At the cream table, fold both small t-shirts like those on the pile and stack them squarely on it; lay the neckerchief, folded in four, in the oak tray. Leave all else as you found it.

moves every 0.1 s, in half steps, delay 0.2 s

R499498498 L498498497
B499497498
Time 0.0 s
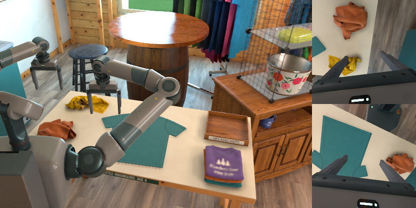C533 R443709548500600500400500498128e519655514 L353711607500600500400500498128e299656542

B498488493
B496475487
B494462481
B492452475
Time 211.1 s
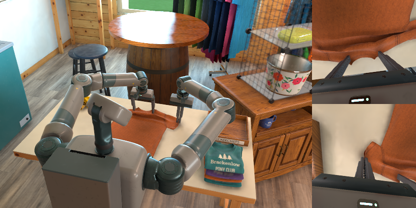C533 R541757596494600501403494522003e583682519 L488757623505597524402499522111e410681566

L499498498
hold
hold
hold
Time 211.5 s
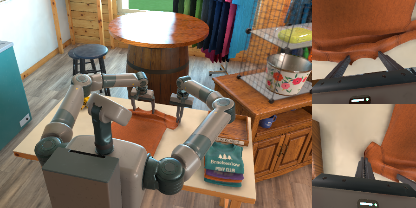C533 R541757596494600501403494522003e583682519 L488758624505597524402500522111e410681566

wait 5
L500496500
hold
hold
hold
hold
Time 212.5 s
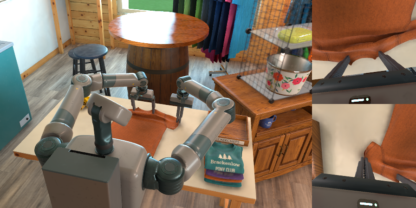C533 R541757596494600501403494522003e583682519 L488757624505597524402500522114e410681566

L498500497497502500500
L496502495
hold
L498502497
L499502498
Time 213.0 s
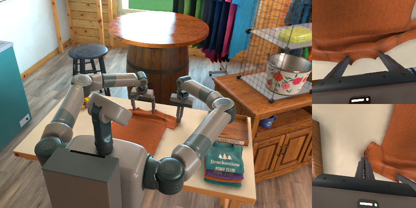C533 R541757596494600501403494522003e583682519 L488758624505597523403500523114e410682566

hold
L500502503
L501500507500502500500
L501500512500504500500
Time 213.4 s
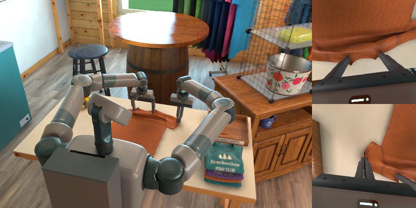C533 R541757596494600501403494522003e583682519 L488758624505597523403500523114e410682566

L502498516500506500500
L502498519500506500500
L503498520500508500500
L504496522502508499500
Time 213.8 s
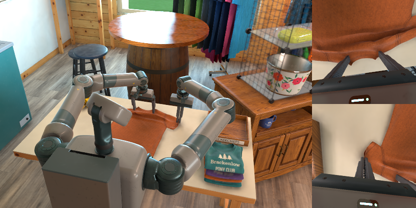C533 R541757596494600501403494522003e583682519 L489758626506597523403500525114e412683566

L504496522502508499500
L504496522502508499500
L504496522500508500500
L503496520500506500500
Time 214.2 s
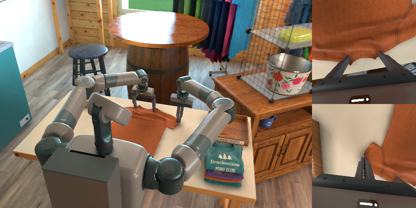C533 R541757596494600501403494522003e583682519 L489758630507597522405500530114e414684566

L503498518500506500500
L501500512
hold
hold
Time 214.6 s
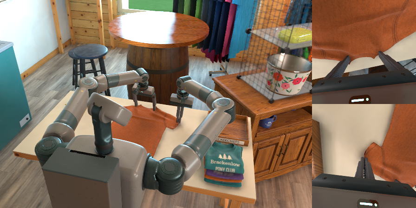C533 R541757596494600501403494522003e583682519 L490758634508597521406500534114e417686566

hold
L498490497500500500493
L498478497502500499490
L499462498502500499490
L498450497500500500490
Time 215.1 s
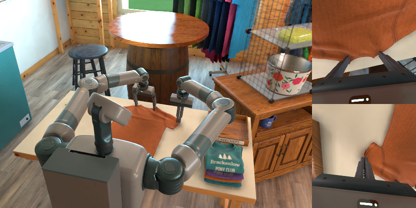C533 R541757596494600501403494522003e583682519 L491757634508597522406500534114e418686566

L498440491497498502500
L497436482494496502478
L495434468492496503500
L493430455490494503491
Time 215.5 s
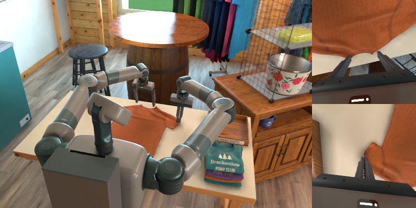C533 R541757596494600501403494522003e583682519 L490749634508597521406500534089e418682565

L489430437490494503500
L488426426490494503491
L486426410490496503500
L487424401488496504496
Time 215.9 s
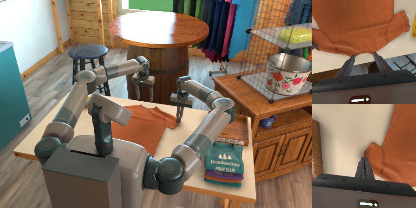C533 R541757596494600501403494522003e583682519 L489737626505599516405500531064e417675564

L487434409491496505500
L491448426492496503500
L494468454494498502500
L496484478
